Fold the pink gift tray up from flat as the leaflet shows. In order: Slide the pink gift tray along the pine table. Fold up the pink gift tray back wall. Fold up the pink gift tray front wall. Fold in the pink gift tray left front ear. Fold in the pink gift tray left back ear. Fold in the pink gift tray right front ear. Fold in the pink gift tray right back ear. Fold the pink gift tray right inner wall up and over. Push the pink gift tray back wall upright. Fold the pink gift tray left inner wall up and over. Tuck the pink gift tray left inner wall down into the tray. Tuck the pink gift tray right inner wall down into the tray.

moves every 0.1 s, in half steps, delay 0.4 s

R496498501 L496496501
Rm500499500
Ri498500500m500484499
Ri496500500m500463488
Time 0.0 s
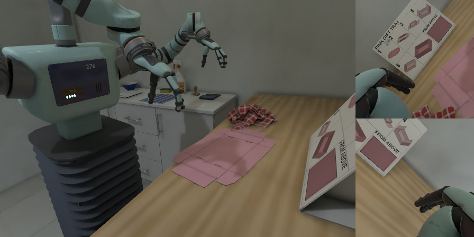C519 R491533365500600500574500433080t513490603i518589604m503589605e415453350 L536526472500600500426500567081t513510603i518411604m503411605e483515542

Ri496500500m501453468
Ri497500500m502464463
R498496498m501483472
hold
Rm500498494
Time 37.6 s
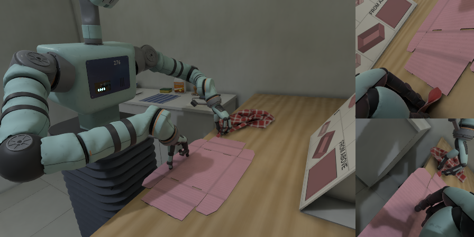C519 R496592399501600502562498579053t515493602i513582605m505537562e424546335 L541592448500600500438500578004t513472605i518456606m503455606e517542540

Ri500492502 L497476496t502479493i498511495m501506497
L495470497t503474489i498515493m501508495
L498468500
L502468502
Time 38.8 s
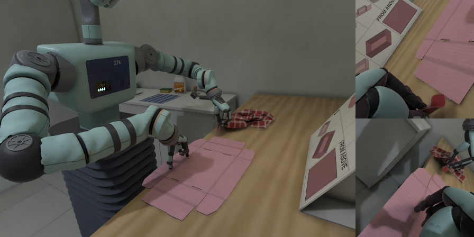C519 R496592399501600502562498579053t515493602i513581606m505537562e424546335 L541584448500600500437500578000t512470605i517459605m502459605e519537540

Ri500495501
hold
Ri500494501
L510496501
L525496504
Ri500493501 L542500508500502500500
L559504514500506500500
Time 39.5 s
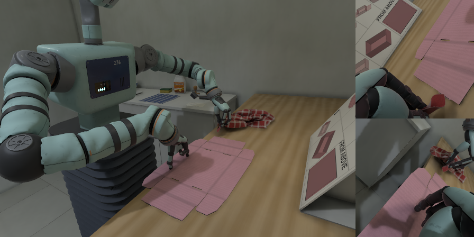C519 R496592399501600502562498579053t515493602i513582605m505537562e424546335 L541584448500600500438500578000t512470605i517459605m502459605e519537540

L570508520500508500500
L573512528500508498500
Ri500492502 L568514535500508498500e498500502
L558514540500508500500
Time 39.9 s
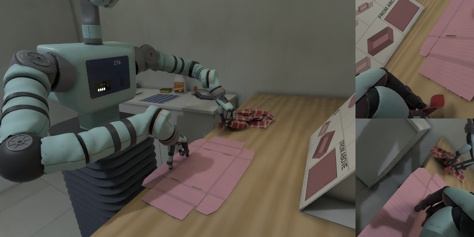C519 R496592399501600502562498579053t515493602i513582605m505537562e424546335 L548584449500600500439500579000t512470605i517459605m502459605e520535540

L544510538500508498500
Ri500493501 L531506532500506498500
Ri500494501 L520504523
Ri501495501 L510502515
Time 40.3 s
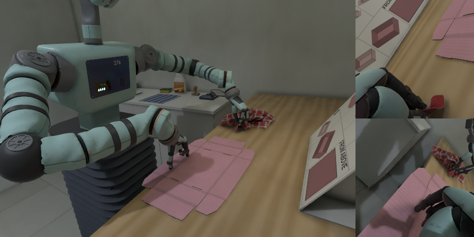C519 R496592399501600502562498579053t515493602i513581606m505537562e424546335 L564587456499600500444500583000t512470605i517459605m502459605e519534541

Ri501495500 L503498506
Ri501496500
Ri500496500
Ri500496501
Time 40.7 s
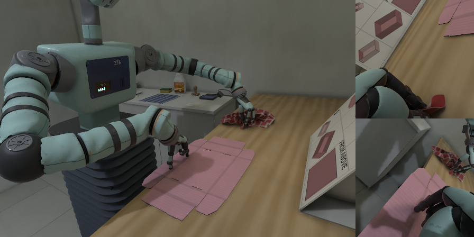C519 R496592399501600502562498579053t515493602i513581606m505537562e424546335 L571589462500600500447500585000t512470605i517459605m502459605e519533542

hold
Ri500495501
Lt503479492i499511495m502504497
L498496500t502495497i500496500m501493500
L498494500t501512499i501482501m501480500
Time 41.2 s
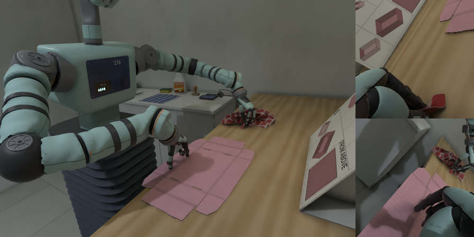C519 R496592399501600502562498579053t515493602i513582606m505537562e424546335 L571589463500600500447500585000t512470605i517459605m502459605e519533542

L498492498t501518499i501480500m501481500
Ri500494501 L498482498t500519500i501482499m501485499
L495470497t500511500i500489499m501491500
L495456493t500504500
L492442487i500498500
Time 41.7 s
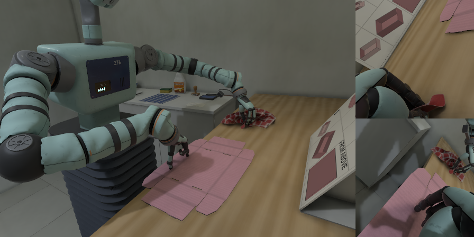C519 R496592399501600502562498579053t515493602i513581606m505537562e424546335 L571589463500600500447500585012t513473604i517449606m502447605e519532543

L485438470
L478440449
Ri500493501 L471452427
L465472412
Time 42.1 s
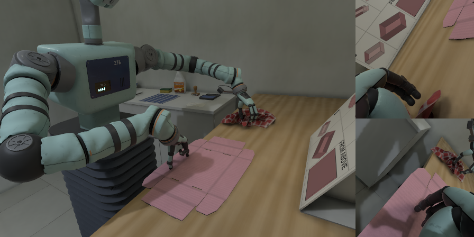C519 R496592399501600502562498579053t515493602i513581606m505537562e424546335 L570582462500600500447500585040t513487604i518435605m504435605e520527543

Ri501493501 L474486431
L487492469
L495496493
hold
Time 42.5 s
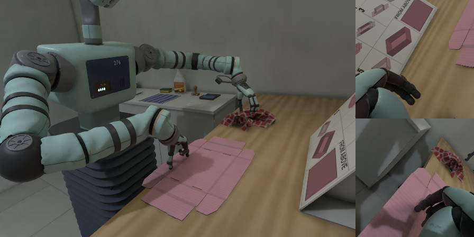C519 R496592399501600502562498579053t515493602i513581606m505537562e424546335 L566571449500600500447500585040t513487604i518435605m504435605e526527535

hold
hold
hold
hold
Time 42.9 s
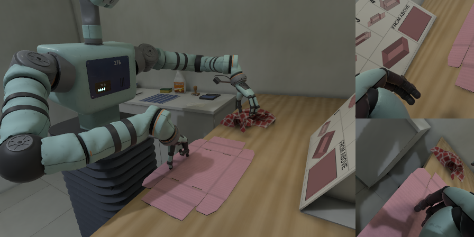C519 R496592399501600502562498579053t515493602i513581606m505537562e424546335 L563570442500600500447500585040t513487604i518435605m504435605e527529532

Ri500493501
hold
hold
hold
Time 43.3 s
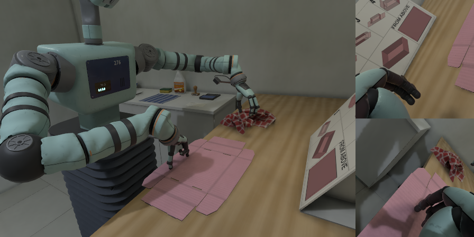C519 R496592399501600502562498579053t515493602i513581605m505537562e424546335 L563570443500600500447500585040t513487604i518435605m504435605e527529532

Lt500501501i500497501m500502499
Lt500508501i498490501m500514492
Lt500516501i497484501m501524478
Lt501520499i496483499m501525464
Lt501516497i497486497m503515468
Lt500509498m501505480
hold
Lm500500496
Lm500500498
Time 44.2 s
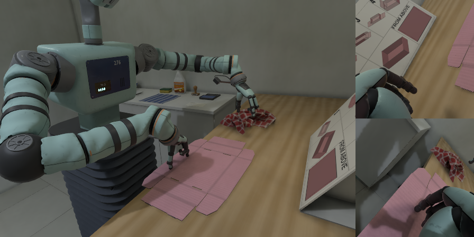C519 R496592399501600502562498579053t515493602i513581605m505537562e424546335 L563570442500600500447500585053t513504605i514416606m505461577e527529532

L494500487502500500500t500492501i499504501
L483510452505498503500t500489498i499509496
L474518417507496505500t500486493i500512491
L470520403509496505500t500488487i500510488
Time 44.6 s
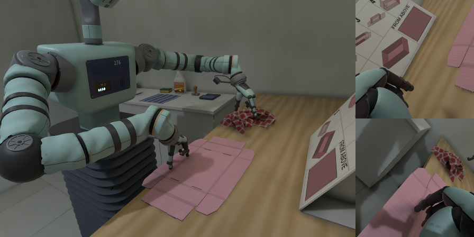C519 R496592399501600502562498579053t515493602i513581605m505537562e424546335 L563570442500600500447500585060t513510603i513413605m505463563e527529532

R495502497 L470520403509496505500t500490490i500507491
R490490497498498500500 L470520405509496505500t500493499i501507499m500500499
R484478500498496500500 L468518406509496505500t500500498i500501497m500501500
R475476512t498497501i500503500 L466518406509496505500t500498498i500500501m500501500
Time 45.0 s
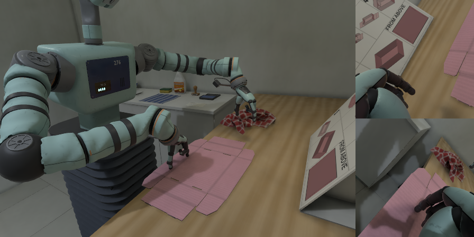C519 R496592399501600502562498579053t515493602i513581605m505537562e424546335 L560573430497600504445495584040t513497600i513426600m505463562e532534517

R469486521t497496501i500512498 L468518406509494505500t500491497i501508498m500500498
R469496523i500513498 L468520406507494505500t500502499i500500498m500499500
R474504518 L469524414507494505500t500499500i500501499
R483512511t499500500 L472536433509494507500t500504499i499496498
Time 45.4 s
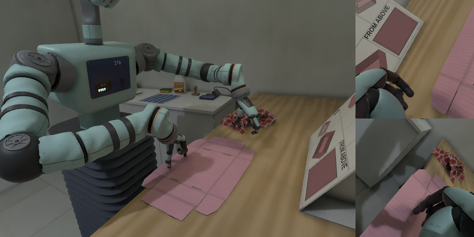C519 R494590399501600501560499580049t516494602i513575606m505537562e423544333 L553579409492599511443486581030t513490594i513432594m505464562e534538494

R493514505 L475546453509494507500
R499510504i500502499 L484540476505496503500
R499504504 L493528493502498502500t500501499
R499502504 L496518503
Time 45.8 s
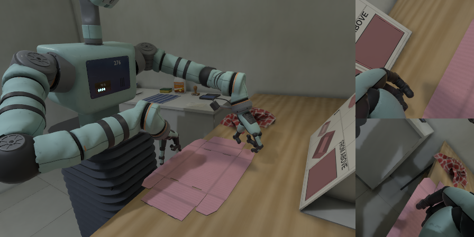C519 R488590403501600501560499580060t514490603i513587604m505537562e421546333 L547584389486597518441477577027t513488592i513433593m505463562e530539472

R498502502 L497508505
R498504502 L498502502
hold
R498502500i500504498
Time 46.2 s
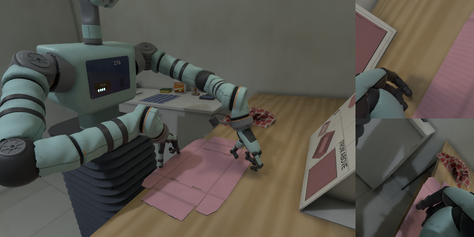C519 R487592403501600501560499580059t513490603i513586605m505537562e421547334 L544593384483596522440472575029t513489591i513432591m505463562e527541466

R498502500i500505498
hold
Ri500505498
Ri500505498
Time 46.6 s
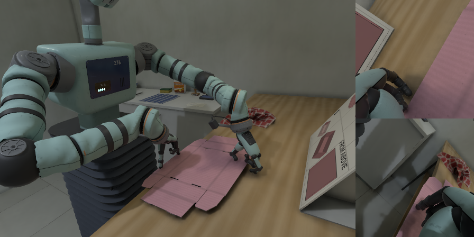C519 R487593403501600501560498580059t513489603i513586605m505537562e421547334 L544594384483596522440472575030t513490591i513432591m505463562e526542466

Rt500501500i499505498
Ri499505498
Rt500502500
Ri500502499
Rt501504500i501498501 L501498504
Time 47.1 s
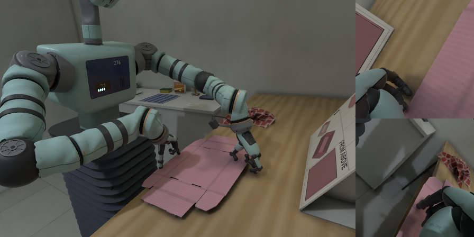C519 R487593403501600501560499580060t513490603i513589604m505537562e421547334 L544594385483596522440472575030t513490591i513432591m505463562e526542466

Rt501505501i501497501
L498496502
Ri500498501
hold
